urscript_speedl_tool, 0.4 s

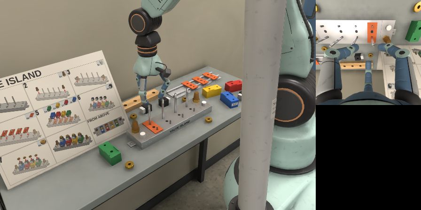R -39 445 755, 1 100 -1, -99 1 -16, 53, tips 0 -34 146, 30 17 147, -30 17 146. Base. Camera 586, -2 54 84, 100 3 0

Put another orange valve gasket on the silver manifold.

speedl(in_tool([-0.196, -0.136, 0.020, -0.01, -0.01, 0.00]), a=5)
rq_move(160)
set_thumb([0.000, 0.000, 0.000])
set_index([0.000, 0.000, 0.000])
set_middle([0.000, 0.000, 0.000])
set_base([0.000, 0.000, 0.000])
